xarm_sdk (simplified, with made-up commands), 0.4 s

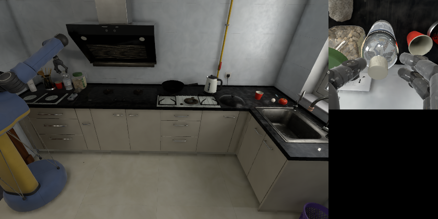R 904 -16 1060, 25 2 -97, -10 100 0, 59, tips 0 -42 176, 15 39 178, -15 39 178. Base. Camera -945 -1507 1754, 85 9 -53, 11 -99 1
arm.set_servo_cartesian([903.6, -15.6, 1060.4, -179.9, 14.4, -174.5])
arm.set_gripper_position(327)
arm.move_thumb(0.0, -41.9, 176.0)
arm.move_index(15.2, 39.1, 177.7)
arm.move_middle(-15.2, 39.4, 177.9)
base.move(0.0, 0.0, 0.0)

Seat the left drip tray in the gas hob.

arm.set_servo_cartesian([866.3, -17.7, 1067.6, -179.8, 14.5, -174.5])
arm.move_thumb(0.0, -41.5, 175.9)
arm.move_index(15.2, 38.9, 177.6)
arm.move_middle(-15.2, 40.2, 177.7)
base.move(0.0, 0.2, 0.0)
